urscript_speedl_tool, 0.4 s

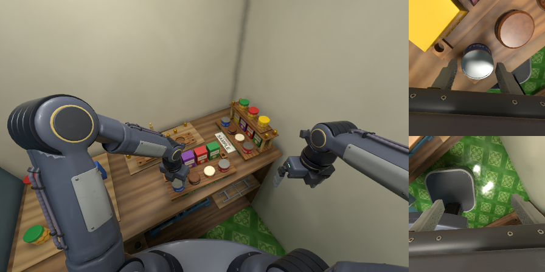R 292 494 254, 0 100 0, 100 0 -1, 110. L -118 655 348, 0 100 0, 92 0 -39, 62. Base. Head 1 46. Camera 726, 0 73 69, 100 0 0

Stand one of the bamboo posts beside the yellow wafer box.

speedl(in_tool([0.000, 0.000, 0.000, 0.00, 0.00, 0.00]), a=5) # right
rq_move(0) # right
speedl(in_tool([0.073, -0.128, -0.133, 0.02, 0.16, -0.23]), a=5) # left
rq_move(181) # left
set_base([0.000, 0.000, 0.000])
set_head([0.00, 0.00])
